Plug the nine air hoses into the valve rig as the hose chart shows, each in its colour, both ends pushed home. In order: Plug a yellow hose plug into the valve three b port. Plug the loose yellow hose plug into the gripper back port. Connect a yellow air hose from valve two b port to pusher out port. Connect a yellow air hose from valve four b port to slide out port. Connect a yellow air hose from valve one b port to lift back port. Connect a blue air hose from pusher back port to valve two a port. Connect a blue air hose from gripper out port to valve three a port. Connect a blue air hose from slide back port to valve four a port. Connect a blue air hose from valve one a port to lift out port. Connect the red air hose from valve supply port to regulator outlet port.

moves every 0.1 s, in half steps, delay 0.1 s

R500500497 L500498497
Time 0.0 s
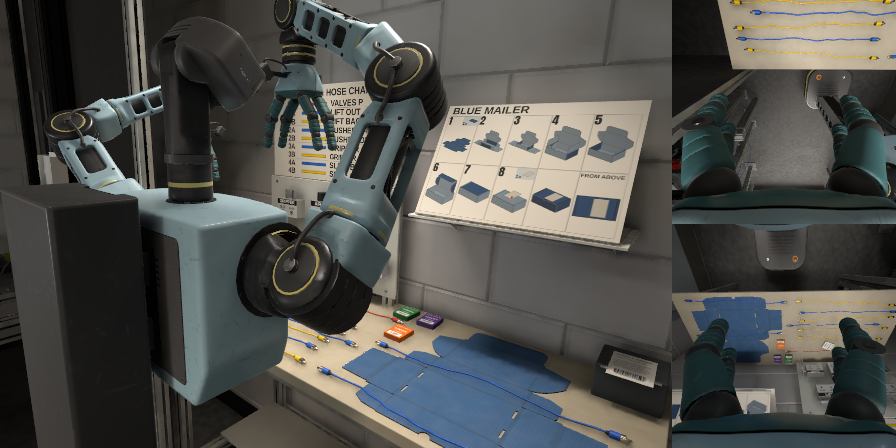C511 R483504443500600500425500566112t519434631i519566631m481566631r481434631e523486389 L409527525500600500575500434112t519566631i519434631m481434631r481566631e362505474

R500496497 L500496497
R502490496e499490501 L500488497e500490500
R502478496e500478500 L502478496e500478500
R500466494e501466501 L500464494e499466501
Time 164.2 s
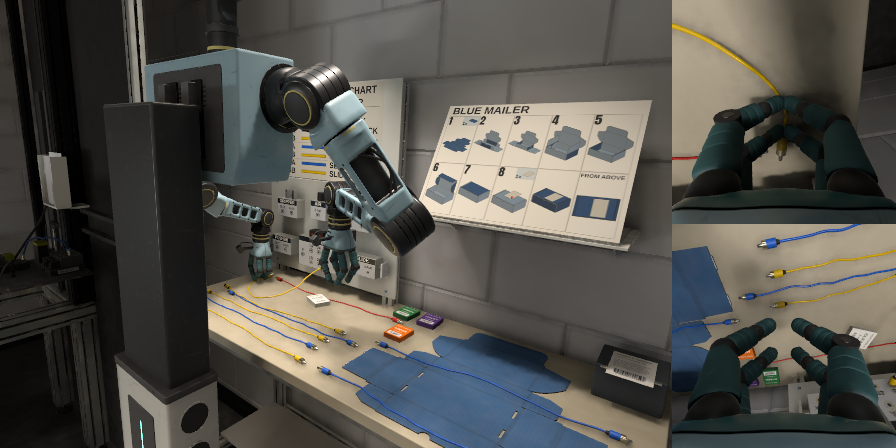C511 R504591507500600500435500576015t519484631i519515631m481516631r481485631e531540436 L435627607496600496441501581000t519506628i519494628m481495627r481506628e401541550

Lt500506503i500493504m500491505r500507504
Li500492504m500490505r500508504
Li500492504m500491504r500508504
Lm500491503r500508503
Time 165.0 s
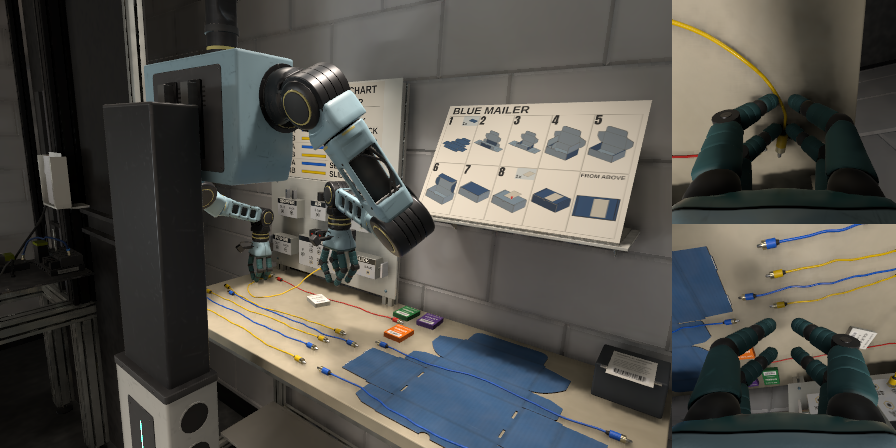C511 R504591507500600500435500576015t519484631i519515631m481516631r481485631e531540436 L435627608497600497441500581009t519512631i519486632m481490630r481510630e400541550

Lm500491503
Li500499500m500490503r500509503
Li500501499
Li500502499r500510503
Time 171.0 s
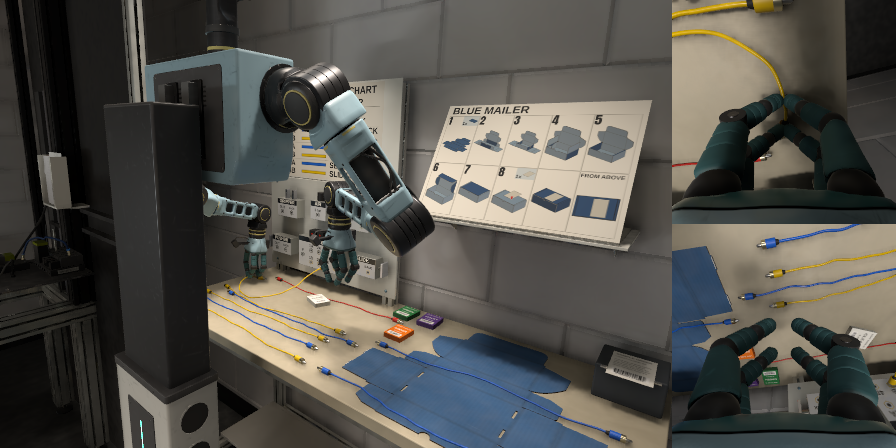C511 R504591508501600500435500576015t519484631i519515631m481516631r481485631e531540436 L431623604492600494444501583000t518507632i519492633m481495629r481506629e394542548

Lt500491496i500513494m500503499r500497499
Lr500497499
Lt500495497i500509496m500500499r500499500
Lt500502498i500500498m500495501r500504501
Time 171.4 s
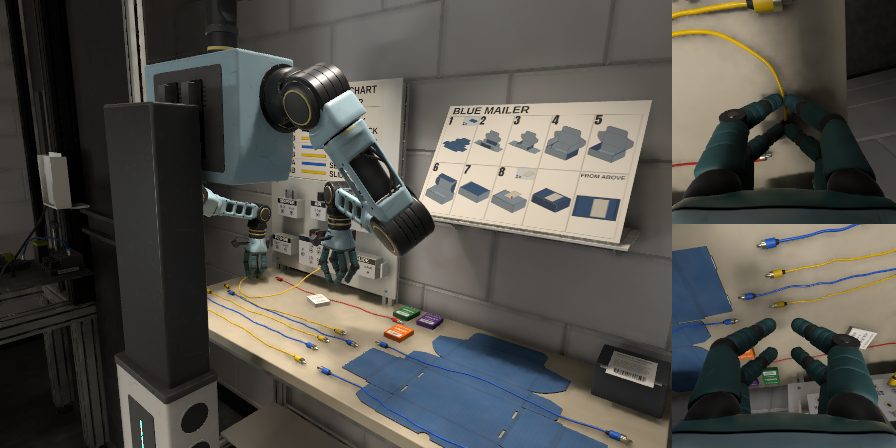C511 R504591508500600500435500576015t519484631i519515631m481516631r481485631e531540436 L431623604492600494444501583000t518507632i519491633m481494630r481507629e394542548

Lt500507498i500494498m500491501r500508501
Lt500508499i500492498m500491501
Li500493499m500493501r500505501
Li500497500m500497500
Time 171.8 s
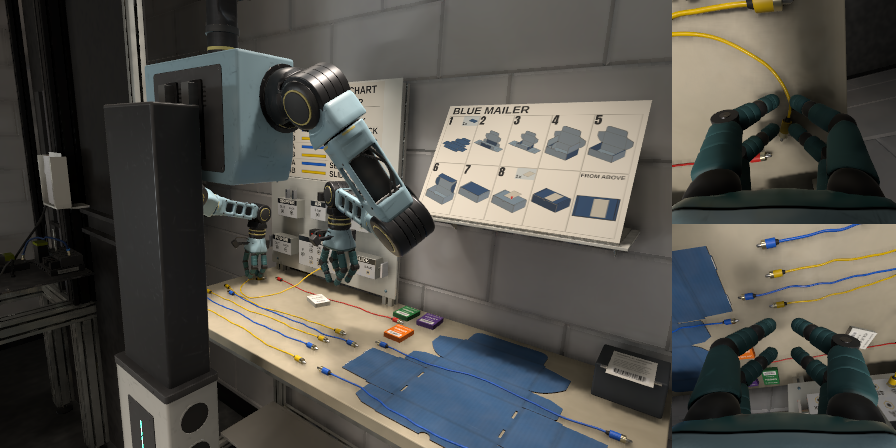C511 R504591508501600500435500576015t519484631i519515631m481516631r481485631e531540436 L431623604492599494444501583012t518515631i519486631m481486630r481514631e394542548

L499498499m500499500
Lt500499500
L494492494t500499500
L490484490
L488480487
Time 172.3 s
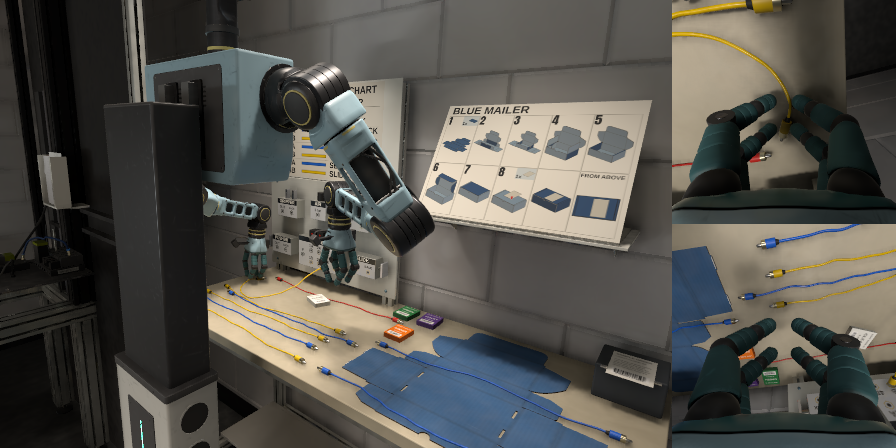C511 R504591508500600500435500576015t519484631i519515631m481516631r481485631e531540436 L431623604492599494444501583015t518516631i519484631m481484631r481515631e394542548

L488480487
L490486490
hold
hold
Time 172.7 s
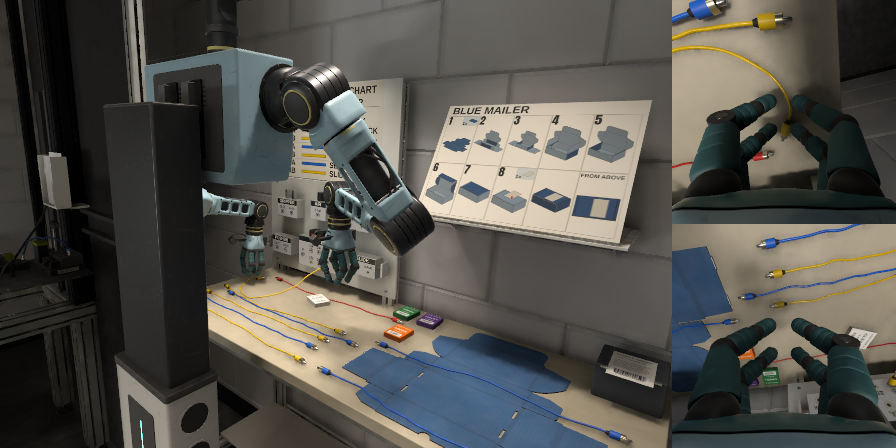C511 R504591508501600500435500576015t519484631i519515631m481516631r481485631e531540436 L429619602492600494444500583015t518515631i519484631m481484631r481515631e390542546

hold
L494508506500520500500
L487518512501536501500
L486534511501534501500
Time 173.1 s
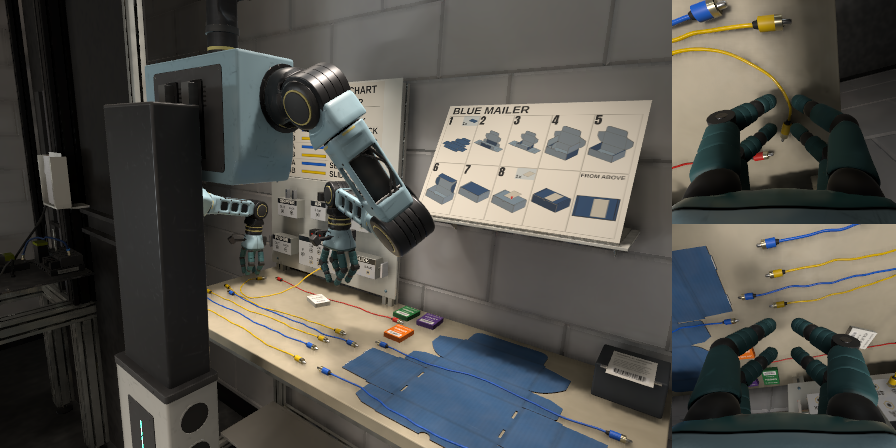C511 R504591508500600500435500576015t519484631i519515631m481516631r481485631e531540436 L428620602492599494446501584015t518515631i519484631m481484631r481515631e390542546

L491542505501520501500
L499532499
L500514497
hold
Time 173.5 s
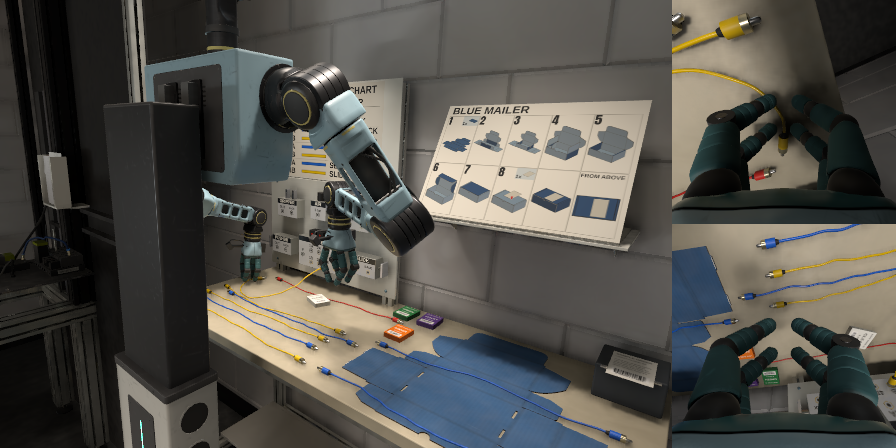C511 R504591508501600500435500576015t519484631i519515631m481516631r481485631e531540436 L426626604490599496460500592015t518515631i519484631m481484631r481515631e392541548

hold
L500502497m500500501
Lr500501500
hold
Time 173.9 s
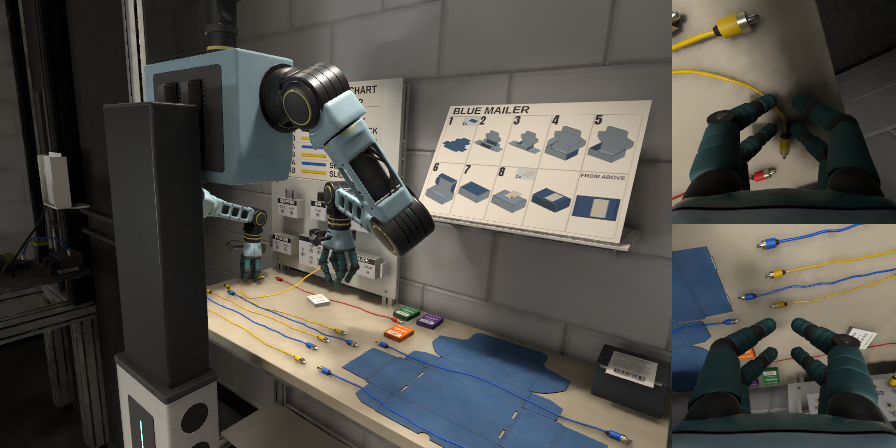C511 R504591507500600500435500576015t519484631i519515631m481516631r481485631e531540436 L426626604490599496460499592015t518515631i519485631m481485631r481515631e392541548

L501500499
L504500502m500499501r500501501
L504500502500500500500
hold
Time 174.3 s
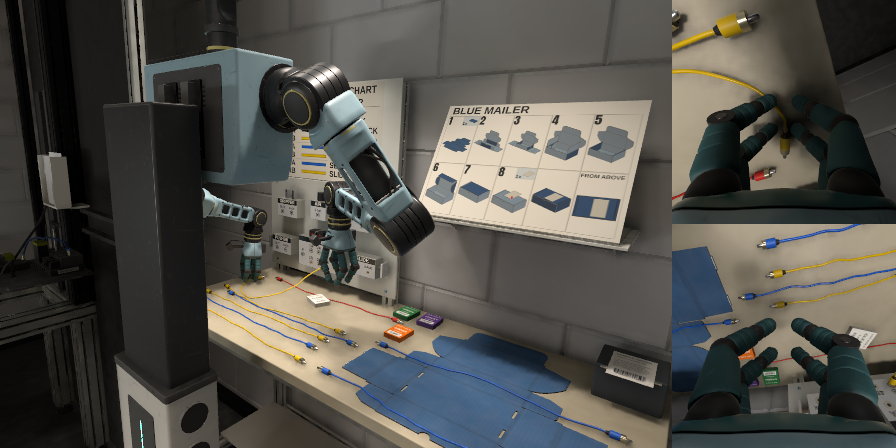C511 R504591507501600500435500576015t519484631i519515631m481516631r481485631e531540436 L427626604491599496461500592015t518515631i519485631m481485631r481516631e393541548

Lr500499500
L500500497r500500499
Lr500500499
Lt500497500i500504500m500503500r500497500
L500504497t500497499i500506498m500507498r500494498
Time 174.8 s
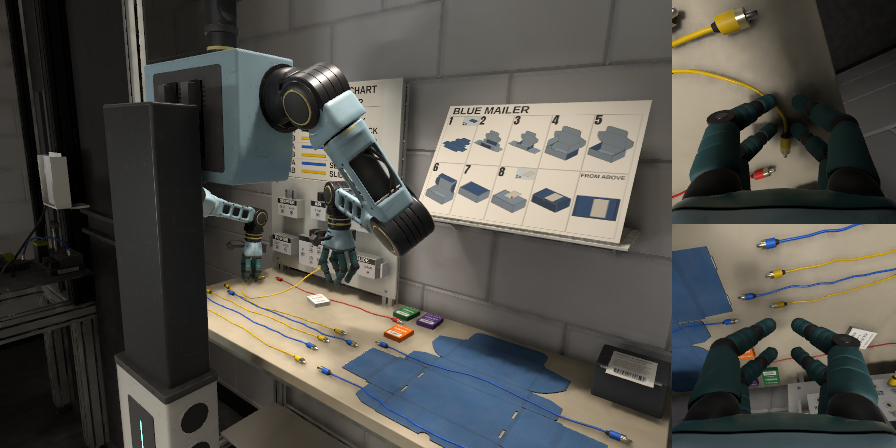C511 R504591508501600500435500576015t519484631i519515631m481516631r481485631e531540436 L427626605491599496461500592015t518515631i519485631m481485631r481515631e393541548

L500508497t500491497i500514495m500515494r500485495
L499510499t500486494i500521490m500523489r500478490
hold
Lt500493497i500510495m500516493r500486493
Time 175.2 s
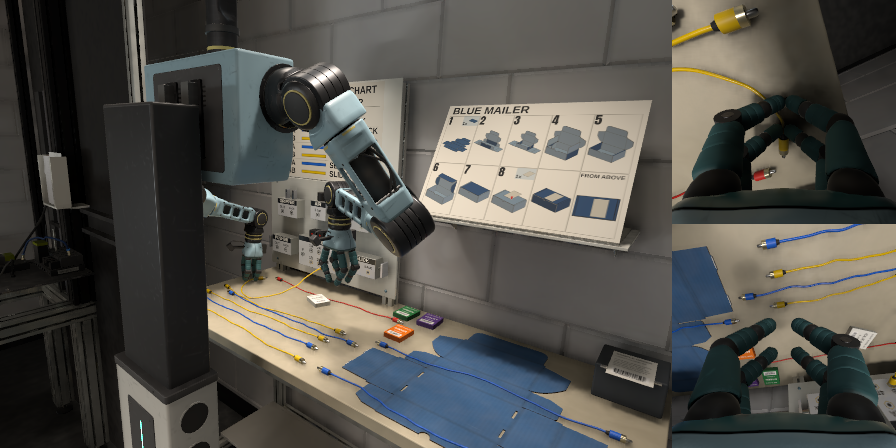C511 R504591507500600500435500576015t519484631i519515631m481516631r481485631e531540436 L427627604491600496461500592000t518507628i519495627m481491629r481507629e393541548

Lt500505503i500492504m500496503r500505503
Lr500506503
Lm500495503r500507503
Lm500495503r500507503
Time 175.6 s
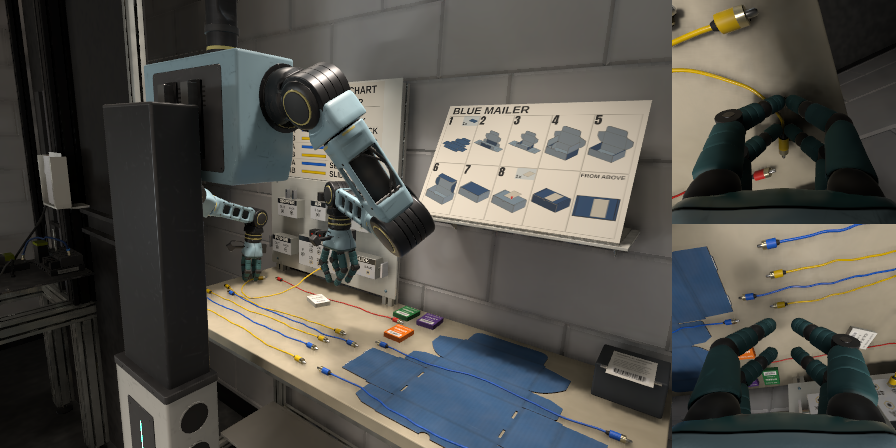C511 R504591507500600500435500576015t519484631i519515631m481516631r481485631e531540436 L427627604491600496461500592002t518510630i519492630m481491630r481508629e393541548

Lt500497500i500503500m500499502r500502502
Lt500495500i500505500m500502502r500499502
Lt500495500m500502501r500498501
Lt500495500i500505500m500504501r500496501
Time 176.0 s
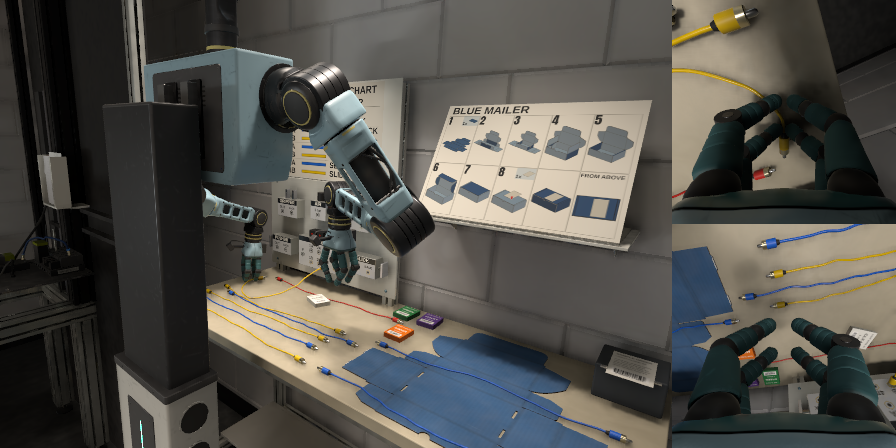C511 R504591507500600500435500576015t519484631i519515631m481516631r481485631e531540436 L427626605491600496461500592002t518509631i519491631m481491630r481509630e393541548

Lt500495500i500505500m500505500r500495500
Lt500494500i500506500r500495500
Lt500494499i500507499m500506499r500494499
L499510499m500507499r500493499
